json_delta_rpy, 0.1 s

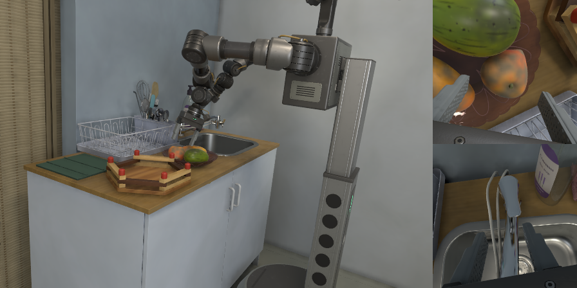R 720 -193 1041, 62 8 -78, 13 -99 0, 45. L 536 251 951, 17 31 -93, 45 82 36, 87. Base. Camera -288 1507 1311, 45 -86 -24, -87 -48 9

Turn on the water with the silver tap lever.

{"right": {"position": {"x": 6.5, "y": -3.3, "z": -3.7}, "rotation": {"roll": -0.2, "pitch": 0.9, "yaw": -0.3}}}
